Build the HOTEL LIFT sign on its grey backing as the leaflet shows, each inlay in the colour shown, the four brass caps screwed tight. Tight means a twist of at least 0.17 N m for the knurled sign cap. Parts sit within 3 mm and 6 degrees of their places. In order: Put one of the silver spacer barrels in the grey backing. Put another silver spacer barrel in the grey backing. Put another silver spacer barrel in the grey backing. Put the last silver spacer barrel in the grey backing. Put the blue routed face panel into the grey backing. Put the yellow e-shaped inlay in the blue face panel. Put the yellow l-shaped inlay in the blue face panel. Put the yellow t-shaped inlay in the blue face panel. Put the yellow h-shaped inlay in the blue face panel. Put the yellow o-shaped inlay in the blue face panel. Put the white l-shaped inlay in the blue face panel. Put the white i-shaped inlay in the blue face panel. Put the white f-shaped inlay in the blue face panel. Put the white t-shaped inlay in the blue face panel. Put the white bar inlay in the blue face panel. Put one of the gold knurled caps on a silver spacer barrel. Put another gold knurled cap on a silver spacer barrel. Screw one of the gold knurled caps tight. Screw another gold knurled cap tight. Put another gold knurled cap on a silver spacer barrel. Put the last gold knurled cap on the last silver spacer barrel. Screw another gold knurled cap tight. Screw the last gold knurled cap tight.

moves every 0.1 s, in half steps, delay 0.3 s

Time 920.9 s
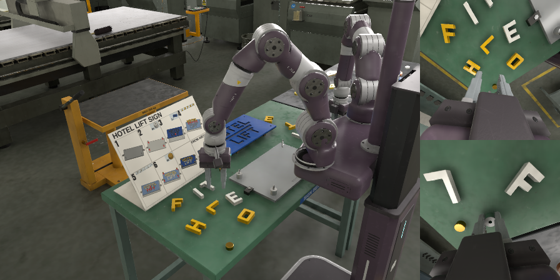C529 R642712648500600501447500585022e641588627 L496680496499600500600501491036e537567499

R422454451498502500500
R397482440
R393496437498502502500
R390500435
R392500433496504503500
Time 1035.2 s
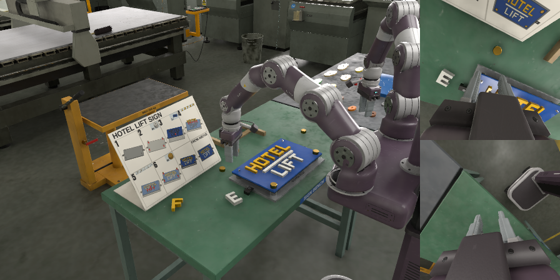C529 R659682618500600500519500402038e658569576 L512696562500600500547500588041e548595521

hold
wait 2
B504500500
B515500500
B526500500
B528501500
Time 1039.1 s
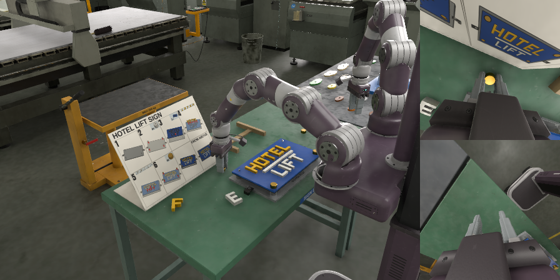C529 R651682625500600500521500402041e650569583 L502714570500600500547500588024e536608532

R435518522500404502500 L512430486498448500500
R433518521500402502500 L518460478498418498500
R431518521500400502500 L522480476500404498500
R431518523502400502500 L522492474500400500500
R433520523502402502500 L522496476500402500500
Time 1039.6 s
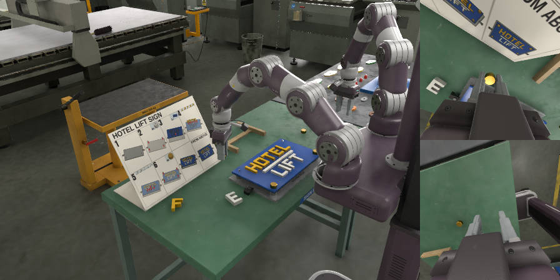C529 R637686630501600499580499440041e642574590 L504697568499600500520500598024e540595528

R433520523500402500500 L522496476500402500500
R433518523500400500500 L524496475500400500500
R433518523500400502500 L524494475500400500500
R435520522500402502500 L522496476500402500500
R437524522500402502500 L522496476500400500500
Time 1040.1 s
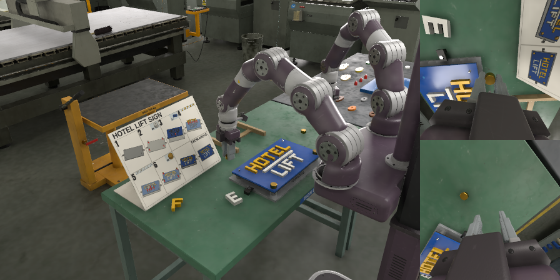C529 R618692637501600500595499531041e631581597 L510695562500600500432500573024e543589525

R454538517502416502500 L522496476500404500500
R473550507502434502500 L522496476498410500500
R488542502500456502500 L517496483498432500500
R498528500500476502500 L510496488500454500500
L505496493500476500500
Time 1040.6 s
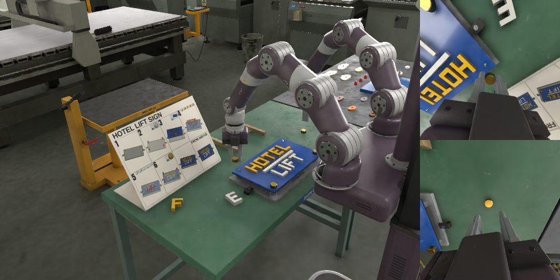C529 R603701643500600500538500593041e622592603 L516695556500600500401500488024e546584521

R502502498502498500500
hold
hold
R500508498 L502516498
R500518498 L503532495
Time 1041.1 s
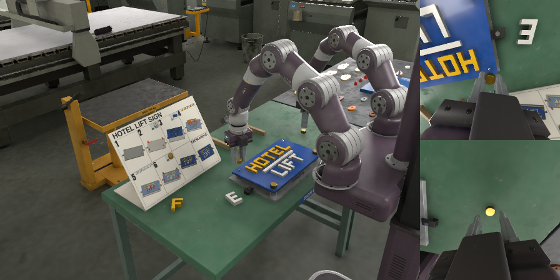C529 R602706643500600500522500598041e621594604 L518694554500600500409500460024e547583521

R498528498 L504536497502500500500
R500534498 L504528497
R502528498 L504522497
R502516498 L502514498
R500506498 L500506498
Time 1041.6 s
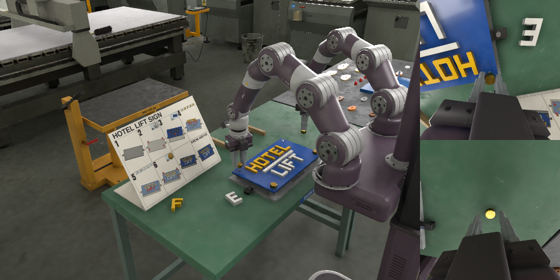C529 R601712643500600500522500598041e620599606 L518701554500600500408500460024e545588523

L500502498
hold
hold
R502498498500500500460
hold
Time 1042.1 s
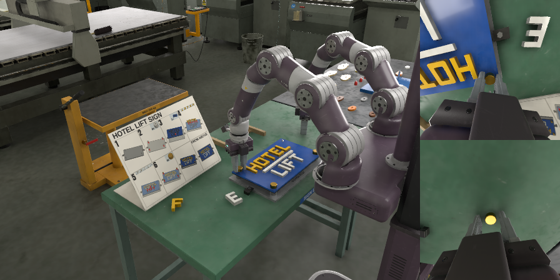C529 R601715643500600500522500598041e619601607 L518703554500600500408500460024e544589524

hold
hold
R500488498
R500472498
R497446496500496502500
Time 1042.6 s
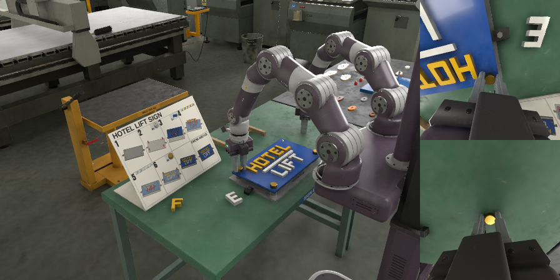C529 R602715643500600500522500598024e620601607 L518703554500600500408500460024e544589524

R495416493500488500500
R484416479500464498500
R468444461500432498500
R456472451500408500500
R454490448498402500500
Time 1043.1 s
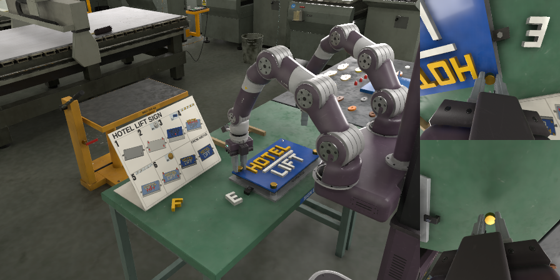C529 R600700641500600501509499600024e621590601 L518703554500600500408500460024e544589524

R455494445498400500500
R455496445500400500500
R455496445500402500500
R455496443498402500500
R455496445498400500500
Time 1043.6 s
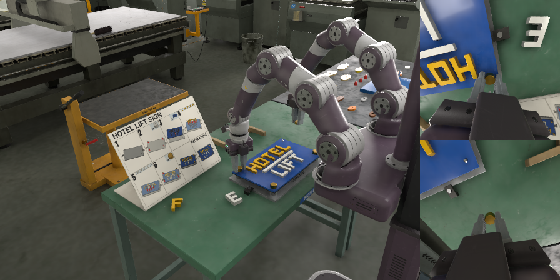C529 R588696628500600500426500568024e615585592 L518703554500600500408500460024e544589524

R455496445500400500500
R458494449500406502500
R461494452498412500500
R468496461498432500500
R477498474500454502500
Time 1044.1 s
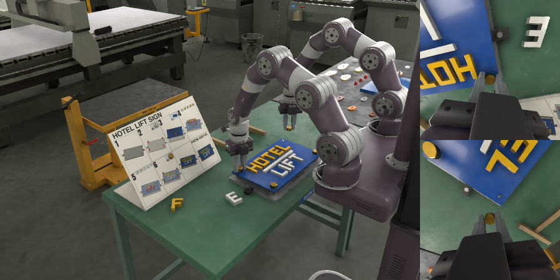C529 R576695613500600500402500480024e608584584 L518703554500600500408500460024e544589524

R489498486500474502500
hold
R500498498
hold
hold
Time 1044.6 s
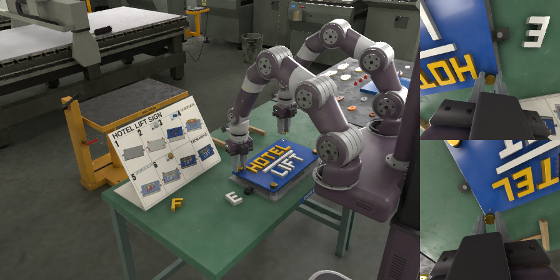C529 R571695607500600500417500444024e606584580 L518703554500600500408500460024e544589524

R500514500
R500532500
R500536500
R500530498
R502522498
R502514498
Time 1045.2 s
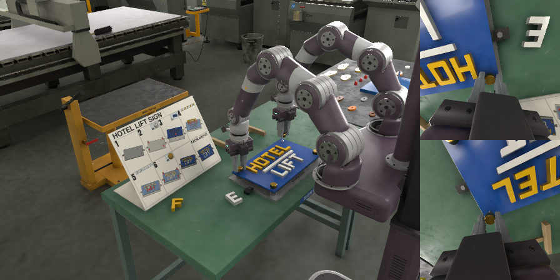C529 R570701607500600500417500444024e603587582 L518703554500600500408500460024e544589524

R500506498
R500502498
hold
hold
R500502498500548500500 L500502498500550500500
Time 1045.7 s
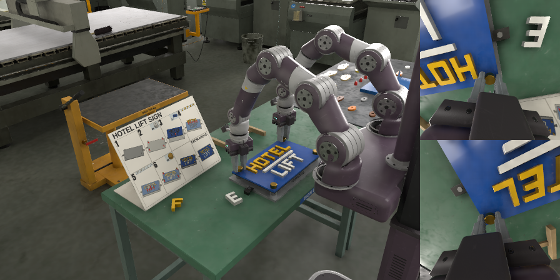C529 R571704607500600500417500444024e602589583 L518703554500600500408500460024e544589524

R500502498500598500500 L502504498500598498500
R500502498500616500500 L502504498500616498500
R500502498500616500500 L502502498500616500500
R500502498500618500500 L502502498500618498500
R500502498498616500500 L500502498500616498500
R500502498498616500500 L500502498500616498500
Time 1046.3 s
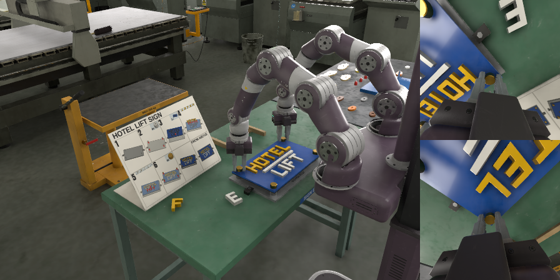C529 R571704607500600500400500510024e602590583 L519703554500600500404500528024e544589524

R500502498500616500500 L500502498500616498500
R500502498500616500500 L500502498500618500500
R500502498500618500500 L500502498500618500500
R500502498500618502500 L500502498500618500500
R500502498500616502500 L500502498500614500500
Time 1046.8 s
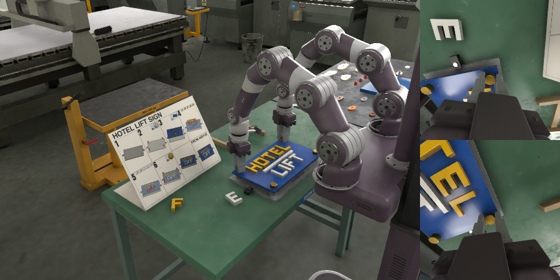C529 R571704607500600500463500593024e602590583 L519704553500600500481500598024e545589524

R500502498500618500500 L500502498500616498500
R500502498498616500500 L500502498500618498500
R500502498500616502500 L500502498500618500500
R500502498500616502500 L500502498500616500500
R500502498500618502500 L500502498500618500500
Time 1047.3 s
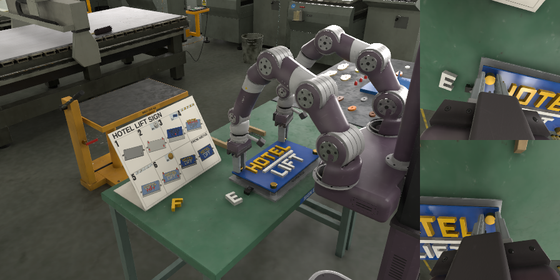C529 R571704607500600500568500574024e602590583 L519704553500600500580500561024e544589524

R500502498498616502500 L500502498500616500500
R500502498498616502500 L500502498500616500500
R500502498500616500500 L500502498500616500500
R500502498500618500500 L500502498500618500500
R500502498500616502500 L502502498500616498500
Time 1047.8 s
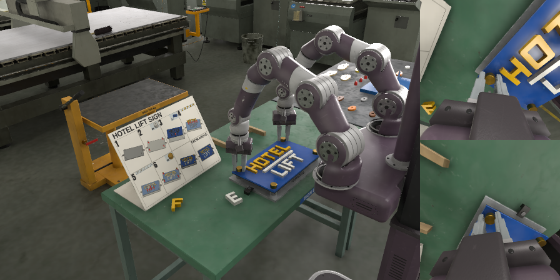C529 R571704607500600500597500474024e602590583 L518704553500600500590500457024e545589524

R500502498500616502500e502502500 L502502498500616498500e493500505
R500502498500610500500 L502502498500610500500
R500502498500568500500 L502502498500568500500
R500502498500524500500 L502502498500524500500
hold
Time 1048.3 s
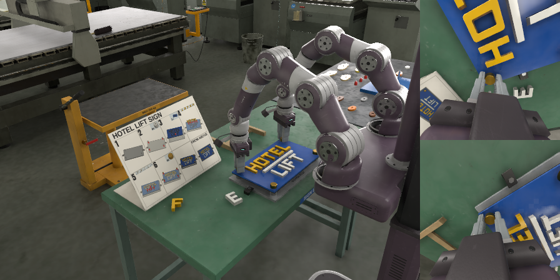C529 R571704607500600500521500402024e602590583 L518704553500600500503500400024e544589524

hold
R500502498500500502514 L502502498500500500514
R500502498500500502506 L502502498500500500505
hold
hold
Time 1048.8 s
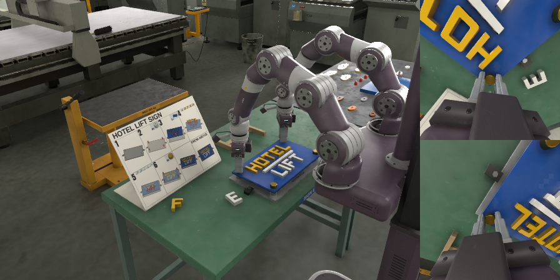C529 R571704607501600500501500400029e602590583 L518704553500600500482500402024e544589524

hold
hold
R502498500500476500500 L500496500500474500500
R502498500500430500500 L500492500500430500500
R502498498502400500500 L502490498500400500500
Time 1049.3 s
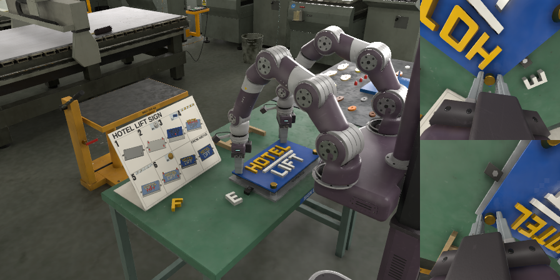C529 R571705607500600500501500400030e602590583 L519704553500600500482500402029e544589524

R502500498502392500500 L502494498500390500500
R500500498500388498500 L502498498500388500500
R500498500500388498500 L502500500500388500500
R502498500500388500500 L500500500500388500500
R502498500500388500500 L502498498500390500500
